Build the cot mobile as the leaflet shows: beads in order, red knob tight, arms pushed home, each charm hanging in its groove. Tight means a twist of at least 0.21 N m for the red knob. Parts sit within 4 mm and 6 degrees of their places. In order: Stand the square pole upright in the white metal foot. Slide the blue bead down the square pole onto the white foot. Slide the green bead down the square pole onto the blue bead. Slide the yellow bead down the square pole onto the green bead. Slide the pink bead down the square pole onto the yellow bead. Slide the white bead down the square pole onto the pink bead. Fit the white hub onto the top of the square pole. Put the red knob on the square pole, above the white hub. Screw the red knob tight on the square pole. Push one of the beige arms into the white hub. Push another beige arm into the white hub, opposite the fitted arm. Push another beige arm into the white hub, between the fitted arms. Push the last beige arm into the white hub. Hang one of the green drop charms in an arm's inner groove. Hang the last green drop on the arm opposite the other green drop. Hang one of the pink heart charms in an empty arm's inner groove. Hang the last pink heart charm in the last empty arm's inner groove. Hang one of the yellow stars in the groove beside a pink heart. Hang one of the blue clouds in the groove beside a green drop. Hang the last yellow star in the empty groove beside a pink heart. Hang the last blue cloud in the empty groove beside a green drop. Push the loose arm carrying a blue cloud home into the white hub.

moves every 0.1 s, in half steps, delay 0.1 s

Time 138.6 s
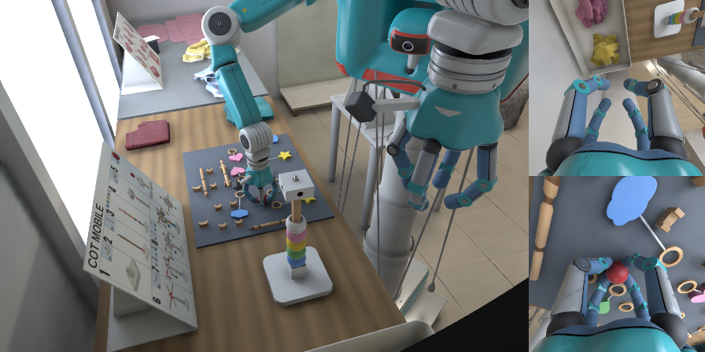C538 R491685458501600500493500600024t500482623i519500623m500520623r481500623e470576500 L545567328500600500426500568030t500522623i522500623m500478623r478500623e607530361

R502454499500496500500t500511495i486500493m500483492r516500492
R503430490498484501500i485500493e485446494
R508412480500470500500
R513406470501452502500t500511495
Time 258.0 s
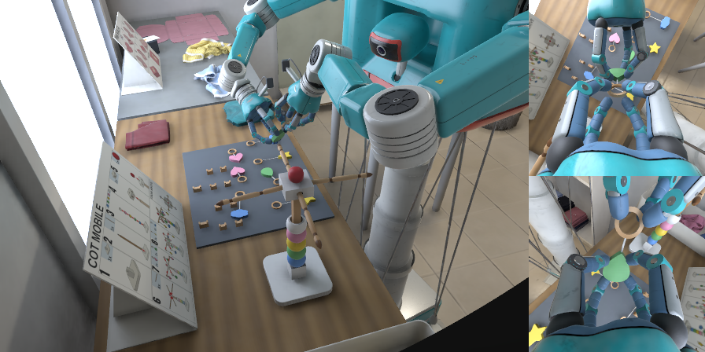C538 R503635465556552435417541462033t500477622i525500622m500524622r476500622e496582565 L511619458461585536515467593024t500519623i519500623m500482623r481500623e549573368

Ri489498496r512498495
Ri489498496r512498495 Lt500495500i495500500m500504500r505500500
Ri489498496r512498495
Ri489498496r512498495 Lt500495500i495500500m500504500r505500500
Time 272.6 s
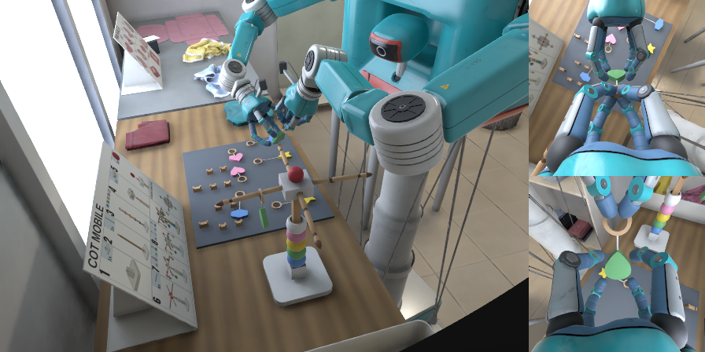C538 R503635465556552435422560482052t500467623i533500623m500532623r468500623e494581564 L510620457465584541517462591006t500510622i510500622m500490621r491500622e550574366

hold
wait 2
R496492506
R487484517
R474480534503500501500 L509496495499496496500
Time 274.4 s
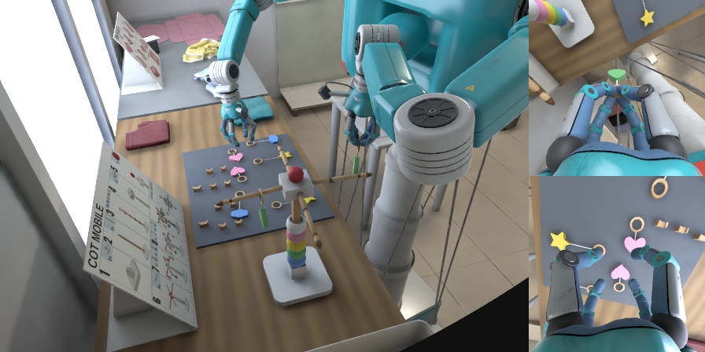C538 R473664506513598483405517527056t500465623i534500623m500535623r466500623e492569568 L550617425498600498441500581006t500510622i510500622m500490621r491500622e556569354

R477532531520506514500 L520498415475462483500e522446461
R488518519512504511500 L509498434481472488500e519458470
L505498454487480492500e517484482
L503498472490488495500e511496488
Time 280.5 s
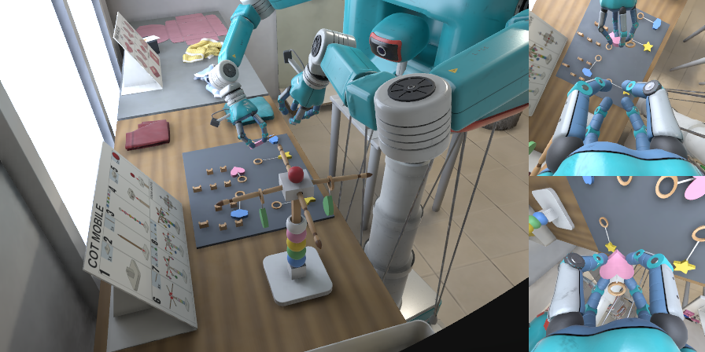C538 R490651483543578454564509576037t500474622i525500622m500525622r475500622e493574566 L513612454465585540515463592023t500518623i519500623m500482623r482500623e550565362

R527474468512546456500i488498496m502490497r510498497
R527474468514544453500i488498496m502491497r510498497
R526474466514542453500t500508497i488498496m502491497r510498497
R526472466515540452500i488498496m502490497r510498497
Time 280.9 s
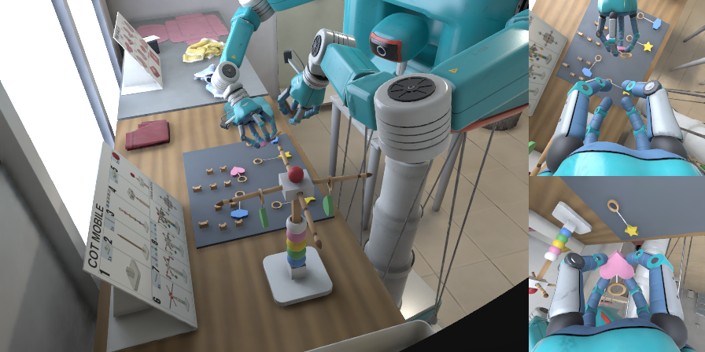C538 R495646475551566445584476549037t500474622i526500622m500525622r475500622e492576564 L513612454465585540515463592023t500518623i519500623m500482623r482500623e550565362

R528466465515536452500i488498496m502490497r510498497
R532456464512532460500i488498496m502490497r510498496
R532450464509526470500i488498495m502490496r510498496
R524454473506514481500i488498495m502490496r510498496
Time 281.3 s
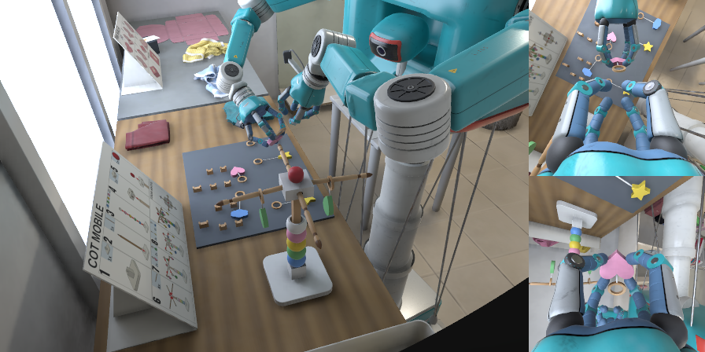C538 R502638467555554437580445523037t500474622i526500622m500525623r475500623e492576563 L513612454465585540515463592023t500518623i519500623m500482623r482500623e550565362

R515464482i488498496m502490497r509498497
R508480491499502498500i488498496m502491497r509498497
R504492499i488498496m502491497r509498497
R503498501500500500500i487498496m502491497r510498497
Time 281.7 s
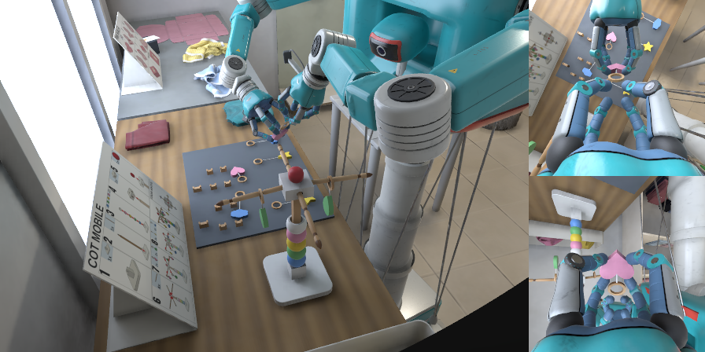C538 R504632463556552435578440519037t500474622i526500622m500525623r475500623e490573562 L513612453465585540515463592023t500518623i519500623m500482623r482500623e550565362

R503498501i487498496m502491497r510498497
Ri487498496m502491497r510497497 L500500500
Ri488497495m502491496r510497496 L496510506
Ri487497495m502491497r510497496 L489520512
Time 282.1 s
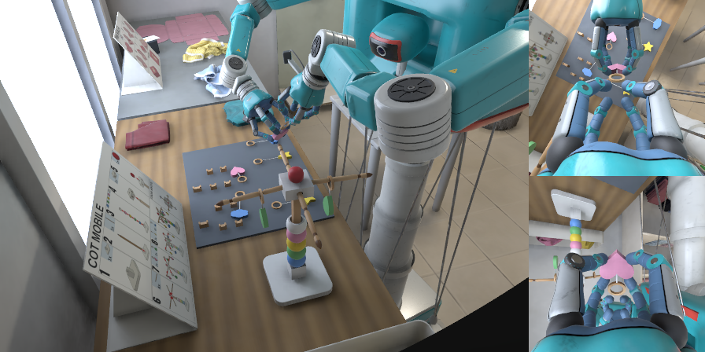C538 R505632463556552435578440519037t500474622i525500623m500525623r475500623e490573562 L513613454465585540515463592023t500518623i519500623m500482623r482500623e550565362

Ri487497495m502491497r510497496 L488526515
Ri487497495m502491497r509497496 L488526515
Rt500509497i487497496m502491497r509497497 L490522514
Ri487497496m502491497r509497497 L492516509
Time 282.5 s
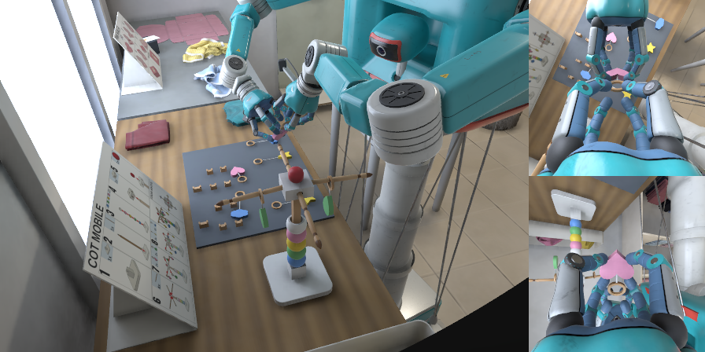C538 R505632463556552435578440519037t500474622i525500623m500525622r475500622e490573562 L510619457465585540515463592023t500518623i519500623m500482623r482500623e549569365

Ri487497495m502491497r509497497 L498508505
Ri487497495m502491497r509497497
Ri487497495m502491497r509497497
Ri487497495m502491497r509497497
Ri487497495m502491497r509497497 Lt500496500i496500500m500503500r503500500
Ri487497495m502491497r509497497 Lt500495500i495500500m500504500r504500500
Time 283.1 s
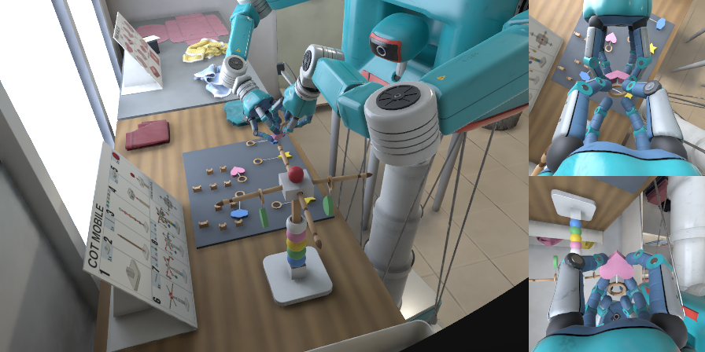C538 R505632463556552435578440519037t500475622i525500623m500525623r475500622e490573562 L509621458465585540515463592023t500518623i519500623m500482623r482500623e548570367

Ri487497495m502491497r509497497 Li495500500r504500500
Ri487497495m502491497r509497497 Lt500495500i495500500m500504500r505500500
Ri487497495m502491497r509497497 Li496500500m500504500r504500500
Ri487497495m502491497r509497497 Lt500498499i496500498m500504499r504500499
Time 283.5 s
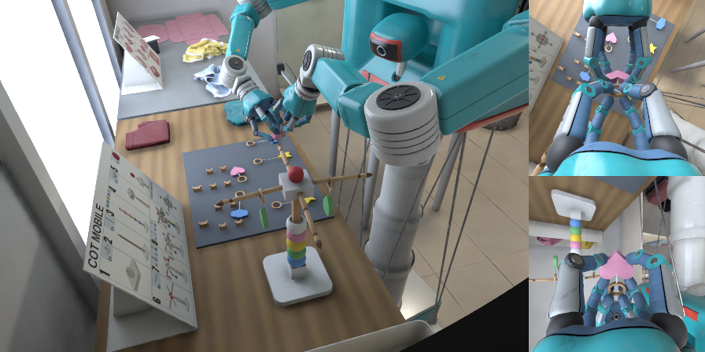C538 R505632463556552435578440519037t500475622i525500623m500525623r475500622e490573562 L509621458465585540515463592015t500513623i514500623m500485623r486500623e548570367

Ri487497495m502491497r509497497 Lt500495497i491500495m500508496r508500496
Ri487497495m502491497r509497497 Li492500497m500507497
Ri487497495m502491497r509497497 Lt500497499i495500498m500504498r505500498
Ri487497495m502491497r509497497
Ri487497495m502491497r509497497
Ri487497495m502491497r509497497 Lt500497499i495500498
Ri487497495m502491497r509497497
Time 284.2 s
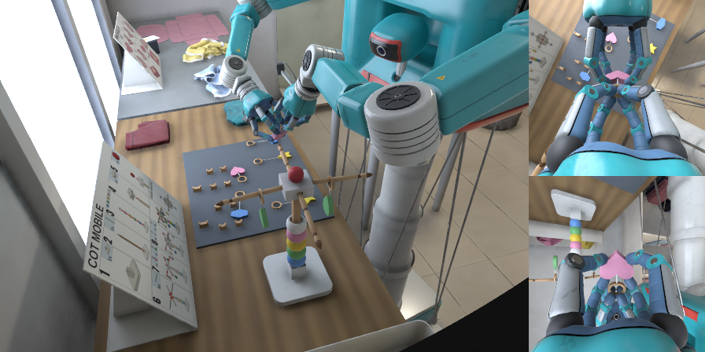C538 R505632463556552435578440519037t500475622i525500623m500525623r475500623e490573562 L509621458465585540515463592007t500510622i509500622m500489622r490500622e548570367

Rt500507498i490498497m502493498r507498498 Lm500504498
Rt500502499i497499499m501498499r502499499 Li495500497
Rt500499500i501500500m500501500r499500500
Rt500498500i502500500m500502500r498500500 Lt500498499i496500498m500503499
Rt500497500i503500500m500503500r497500500 Lr504500498
Rt500496500i504500500m500504500r496500500
Rt500494500i507500500m500507500r493500500
hold
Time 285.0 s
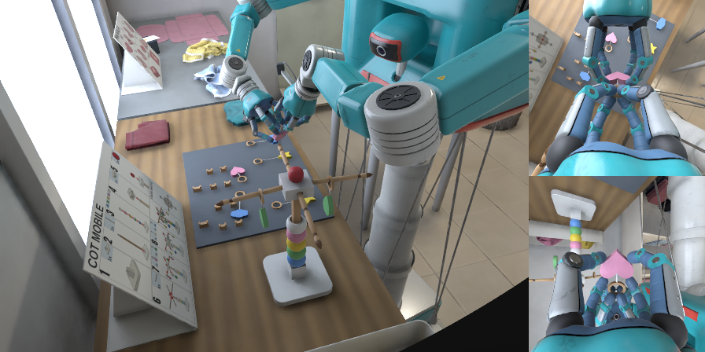C538 R505632463556552435578440519044t500471623i529500623m500529623r471500623e490573562 L509621458465585540515463592007t500510622i509500622m500489622r490500622e548570367

hold
Rt500498500
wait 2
R499496503
R490486514
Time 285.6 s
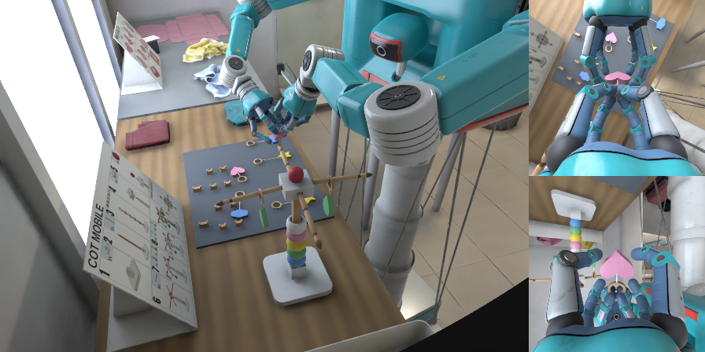C538 R505632463556552435578440519056t500465623i534500623m500534623r466500623e490573562 L509621458465585540515463592007t500510622i509500622m500489622r490500622e548570367

R479480526503500501500 L502494499
R467488539510504505500 L504480492498502501500
R455504547518508511500 L503464484497504499500
R454536545531512517500 L505442473495506498500
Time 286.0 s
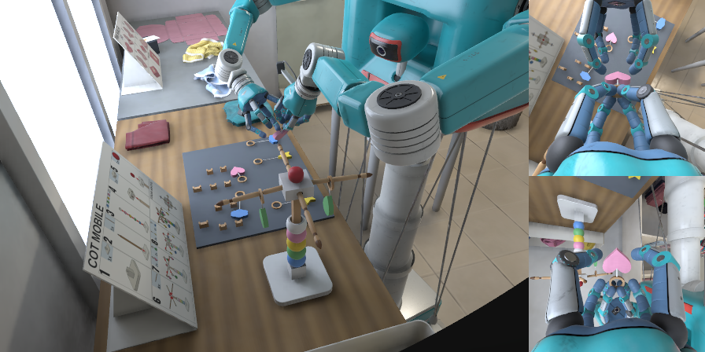C538 R500630469554555437579441516056t500465623i534500623m500534623r466500623e491569566 L509619457465585540515463592007t500510622i509500622m500489622r490500622e548569366

R455568541543516521500 L506422462492506496500r503500499
R454586539551518525500 L505406454490508497500
R450592540554520528500e470482451 L506398449489508498500
R447594542555522532500e468488439 L507396447488508496500m500503499
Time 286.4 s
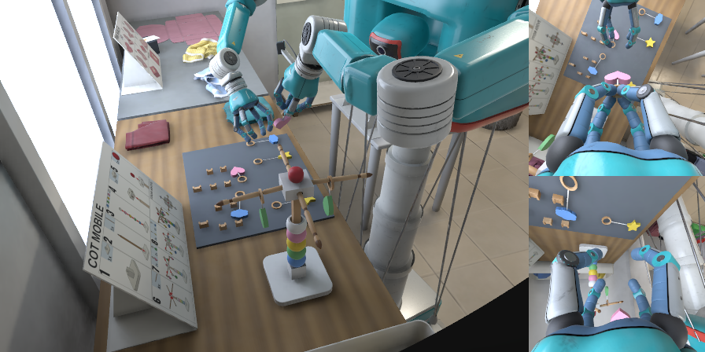C538 R489644479538579452587452490056t500465623i535500623m500534623r466500623e488563563 L510603449469588537519468593007t500510622i509500622m500489622r489500623e549557360

R447590542553522532500 L508402442488508496500
R450580540548520530500 L509418427490510495500
R454568537541518526500 L512436411490510495500t500499499i497499498r503499498
R465548529531514521500 L514462398490510495500i497499498r503499498
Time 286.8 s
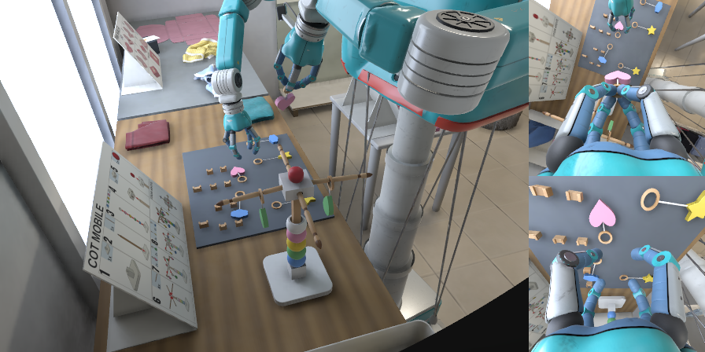C538 R477665488512598484591482462056t500465623i535500623m500534623r466500623e482564550 L512583435473591531524476594007t500510622i509500622m500489622r489500623e554541352

R477528520520510516500 L514484392490510495500m500502499r502499499
R489512512510506509500 L512494388490510495500t500497499i495499498m500503498r503499498
L514496387490510495500t500496498i494499497m500505497r505499497
L514498385490510495500i493499497m500506497r506499497
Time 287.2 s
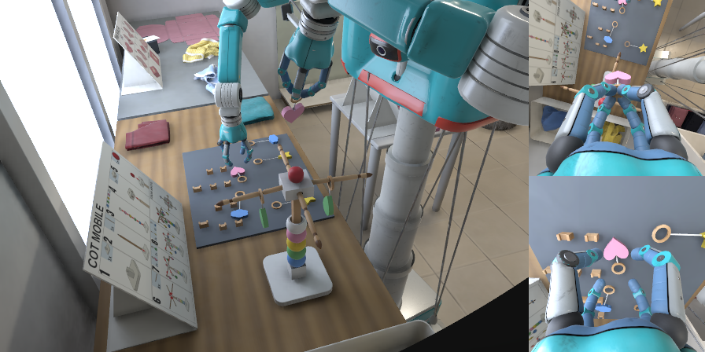C538 R470673493500600499589500453056t500465623i535500623m500534623r466500623e482568544 L514578411479594526531482593007t500510622i510500622m500489622r489500622e568539339

L514498385490510495500r506499497
L514496385489508493500i493499497r506499498
L514498387489508493500i493499496
L514498387490510495500i493499496
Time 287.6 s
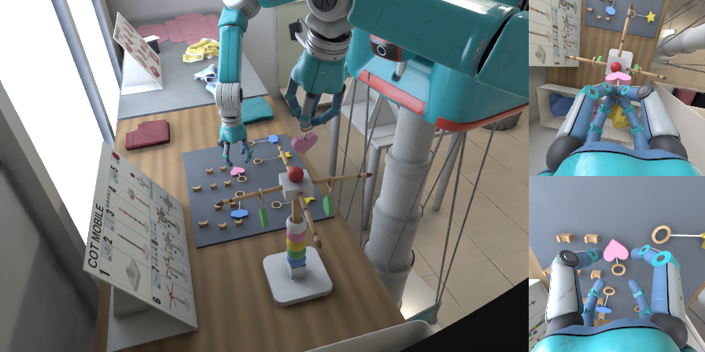C538 R470673493500600499588500453056t500465623i535500623m500534623r466500623e482568544 L517578385484597520537487592006t500509622i509500622m500490622r490500622e581539330

L514498385490510495500
L512502388490510495500i495499497m500504498r505499497e540494486
R500498500 L512514394488510496500e535494490
L510546418487512494500t500497499i495499498r504499498
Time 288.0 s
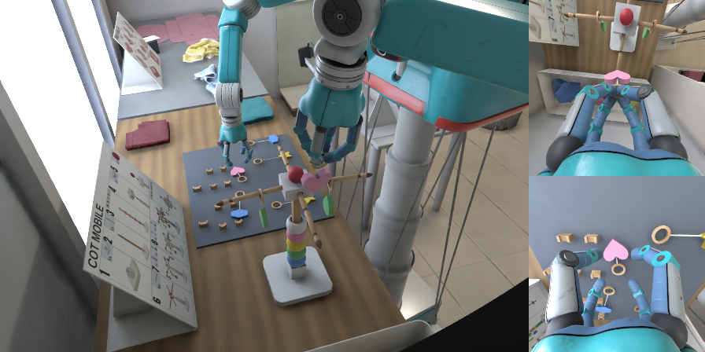C538 R470673493500600499588500453056t500465623i535500623m500534623r466500623e482568544 L519579359489598514543492590006t500509622i509500622m500490622r490500622e592538326

L507578447487512492500
L501600478489512493500i494499497m499505498r505499498
L501608502492510494500
L501600510492508494500i495499497m499503498r504499498
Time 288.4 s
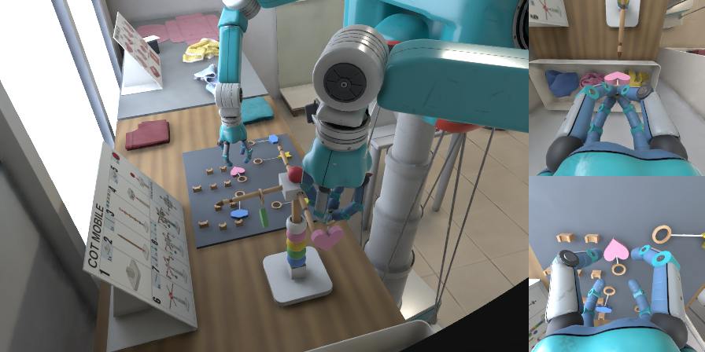C538 R470673493500600499588500453056t500465623i535500623m500534623r466500623e481568544 L521594346495600506551497586006t500509622i509500622m500490622r490500622e593544325

L501584510492508496500t500498499i496499498m499502499r503499499
L501560508495506498500t500499499i497499499r502499499
L502540506i498499499m499502499r502499499
L501516502i498499499r502499499
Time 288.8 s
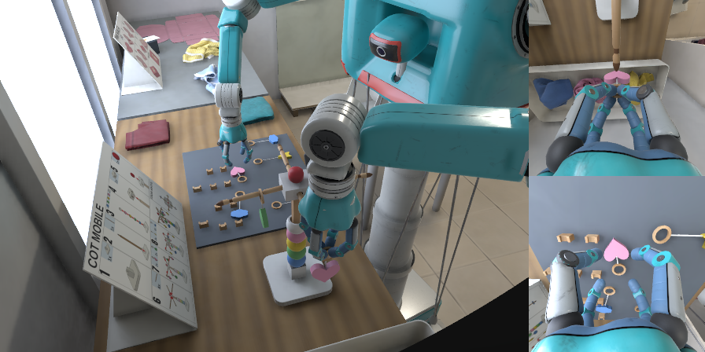C538 R470673493500600499588500453056t500465623i535500623m500534623r466500623e481568544 L521614348499600501556500583007t500510622i509500622m500489622r489500623e590552326

L503504501498500501500i497499498r503499498
Lt500498499i495499497m499504498r504499498
Lt500497499i494499497m499504498r504499498
R503500501 L501496502t500496498i494499496m499505497r505499497
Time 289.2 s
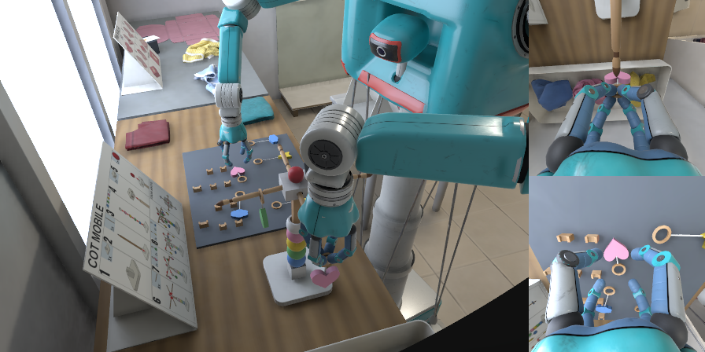C538 R470673493500600499588500453056t500465623i535500623m500534623r466500623e481568544 L521617348499600500556500583007t500510622i509500622m500489622r490500622e590554326

R503514501 L498494511500502500500i494499497m499506497r506499497
R503532501 L496492525i494499497m499505498r505499497
R503544501499498498500 L492492539501502502500i494499497m499505498r505499497
R503548501e507536477 L491494548i494499497m499505498r506499497
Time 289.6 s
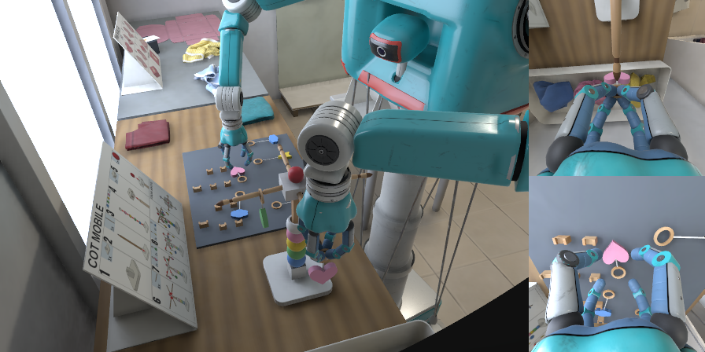C538 R471677493500600499588500453056t500465623i535500623m500534623r466500623e482571543 L520616350499600500557500582006t500509622i509500622m500490622r490500622e588554327

R500540500e505528477 L492494549i494499497m499506497r505499497
R500528500 L492494549i494499497r505499498
R502512499 L491494554i494499497r505499498
L489494554
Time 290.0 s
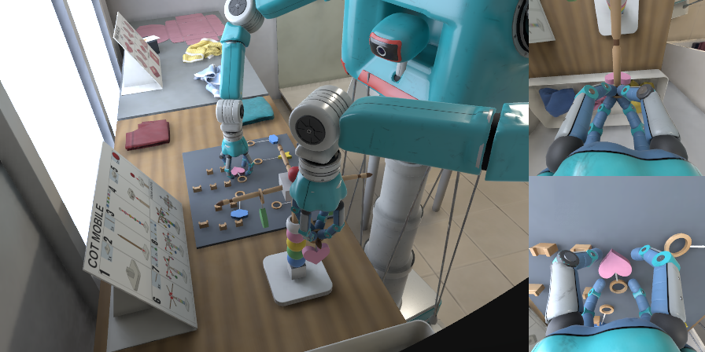C538 R471686493501600499589499454055t500466623i535500623m500534623r466500623e483577539 L518615361499600500557501582006t500509622i509500622m500490622r490500622e583554329

R500498500t500499501 L490496552i494499497m499505497r506499497
L493496547
L493496536
L496496525
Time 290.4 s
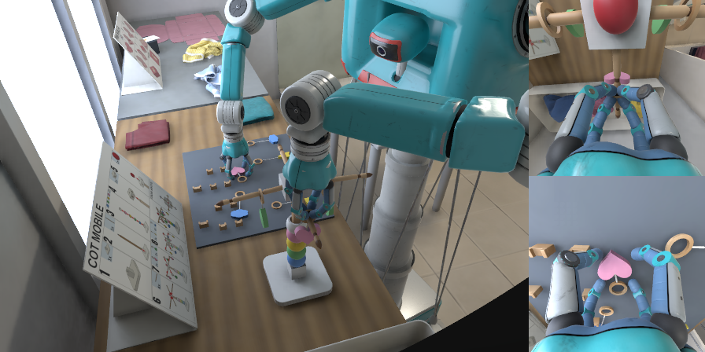C538 R471686493501600499589499454055t500466623i535500623m500534623r466500623e483577539 L515615372499600500557501582006t500509622i509500622m500490622r490500622e577555332

L498496511
L501498504
hold
hold
Rt500504500i496500500m500496500r504500500 Lt500497499i495499498m499504499r504499498
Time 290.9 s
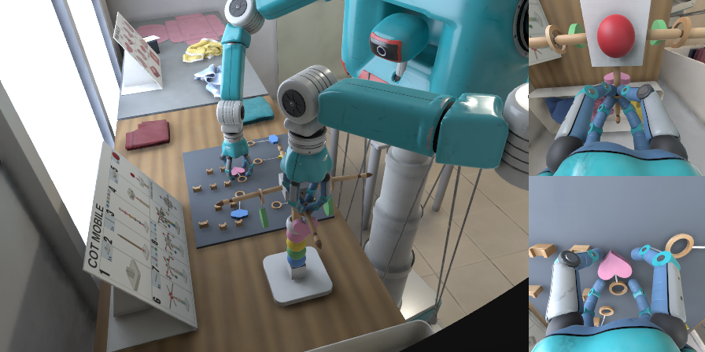C538 R471686493501600499589499454055t500466623i535500623m500534623r466500623e483577539 L515615376498600500557501582006t500509622i509500622m500490621r490500622e575556334

Rt500512500i488500500m500488500r511500500 Lt500499499i498500499m500501499r501500499
Rt500512500r511500500 Lt500501500i501500500m500499500r499500500
Ri488500500m500489500r511500500 Lt500502500i502500500m500498500r498500500
Rt500502500i499500500m500499500r501500500 Lt500503500i503500500m500497500r497500500
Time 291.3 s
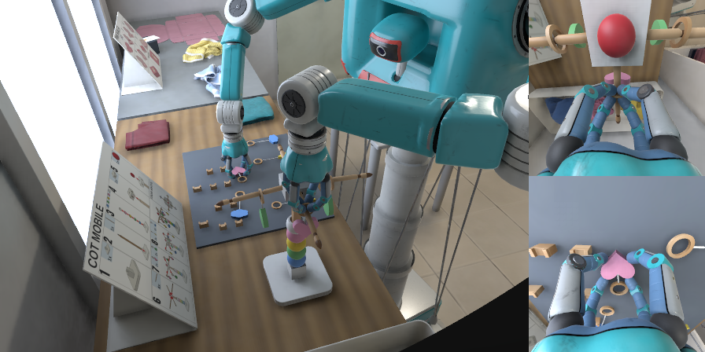C538 R470686493501600499589499454038t500475624i527500624m500526623r473500623e483577539 L515615375498600500557501582008t500510622i510500622m500489622r489500622e575556334

Rt500505498i494500498m500495498r505500498 Lt500504500i504500500m500496500r496500500
Rt500508496i489500495m500490495r510500495 Lt500507500i507500500m500494500r494500500
Rt500511495i485500494m500486494r514500494 Li506500501m500495501r495500501
R503500501t500510496 Lt500504501
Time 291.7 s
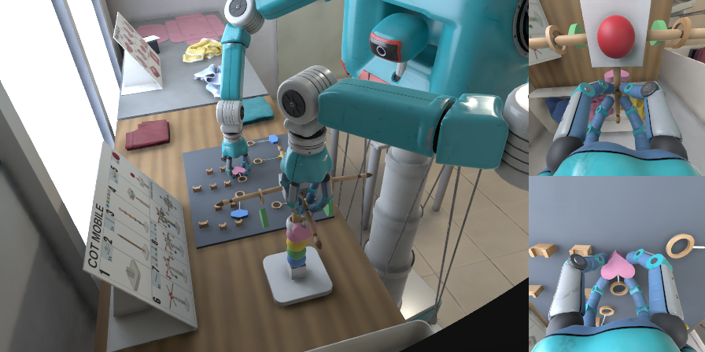C538 R470686493501600499589499454036t500476623i526500623m500525623r474500623e483577539 L515615375498600500557500582018t500516622i515500622m500484622r484500622e575556334

hold
Rm500488496r512500496
Li501500500r499500500
hold
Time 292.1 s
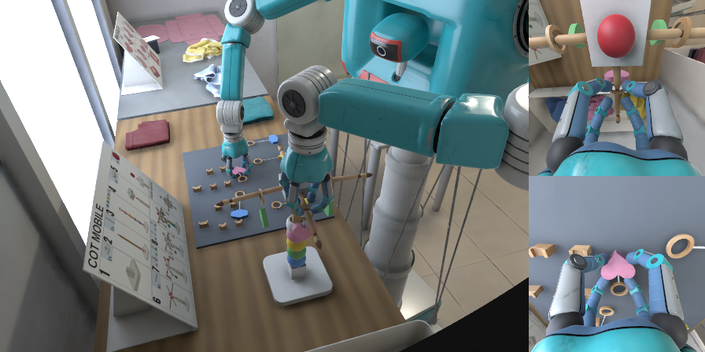C538 R471686493501600499589499454035t500476623i526500623m500525623r475500622e483577539 L515615375498600500557501582023t500519623i518500623m500482623r482500623e575556334

hold
hold
R503482501 L501480502
R504462501 L501460504
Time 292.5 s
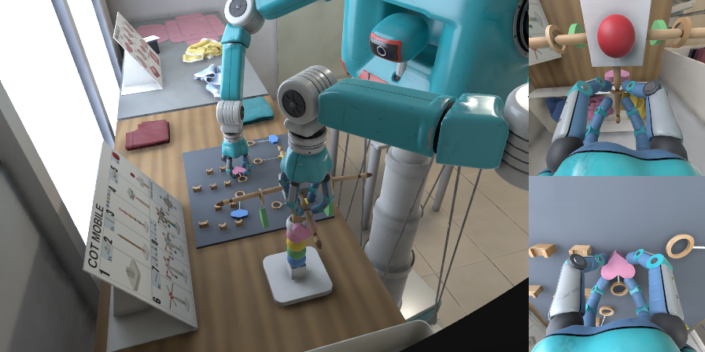C538 R471686493501600499589499454035t500476623i526500623m500525623r474500623e483577539 L515614375499600500557500582023t500519623i518500623m500482623r481500623e575556334

R508440493494498496500 L502448518501496502500
R519424487486496490500 L501446540506492504500
R534420476474492479500 L502462567511488507500
R548422462462488471500 L500480587514484510500
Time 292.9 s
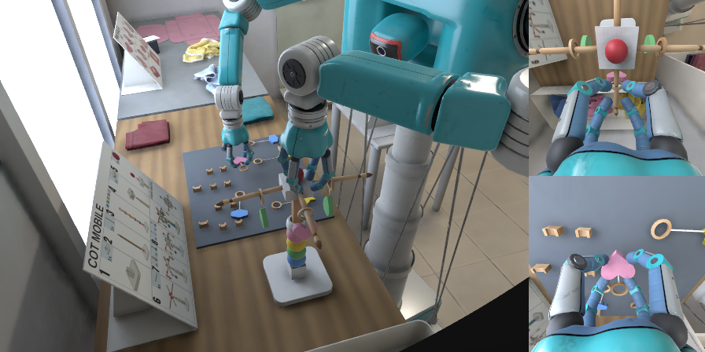C538 R474672491506599492590491456035t500476623i526500623m500525623r474500623e482569545 L514604382496600503554499584023t500519623i518500623m500482623r481500623e574552334

R558426455455486467500 L500490604517482511500
R563428451452486466500 L500492612519480512500
R563430451450486464500 L502492616521478512500
R563432451448486467500 L501496614523478511500
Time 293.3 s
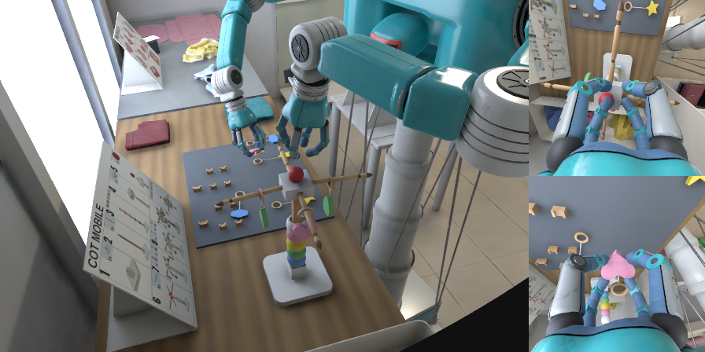C538 R487656480532587462587457475035t500476623i526500623m500525623r474500623e485566556 L514602405486598515541492591023t500519623i518500623m500482623r481500623e567554339

R562430451449488469500 L499502614523480511500
R560430452452490472500 L498508613522480509500
R551434457466492480500 L500518612522480509500
R541440465479496488500 L501528608522480509500
